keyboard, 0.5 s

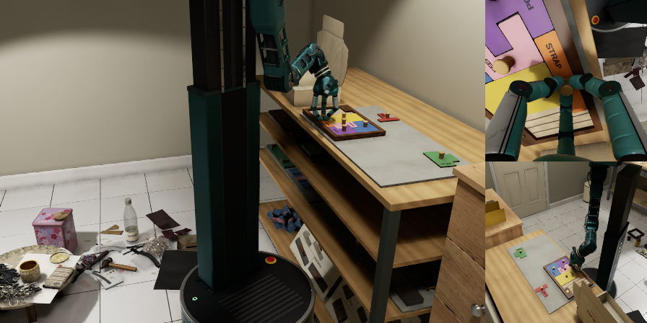R 304 634 1747, 0 100 1, -80 0 60, 8, tips 0 -12 152, 11 6 152, -11 6 152. Base. Camera 675, 0 42 91, 100 1 0

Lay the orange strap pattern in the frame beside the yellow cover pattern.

> f1 z7 thumb 0 -17 8 index 21 12 12 middle -20 12 11
